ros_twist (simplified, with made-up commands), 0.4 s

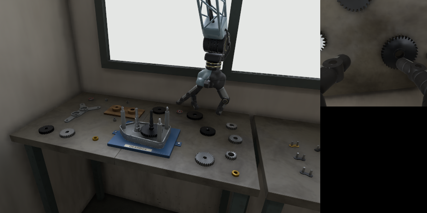R 841 225 57, -1 1 -100, -41 91 2, 74, tips 0 -50 176, 30 123 158, 0 48 178, -30 123 159. Camera 147 -300 463, 57 70 -43, 78 -63 1

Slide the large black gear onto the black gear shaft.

twist: {linear: {x: -0.033, y: 0.067, z: -0.018}, angular: {x: 0.00, y: 0.00, z: 1.17}}
gripper: {position: 0.075}
thumb: {thumb_x: 0.000, thumb_y: 0.000, thumb_z: 0.000}
index: {index_x: 0.000, index_y: 0.000, index_z: 0.000}
middle: {middle_x: 0.000, middle_y: 0.000, middle_z: 0.000}
ring: {ring_x: 0.000, ring_y: 0.000, ring_z: 0.000}
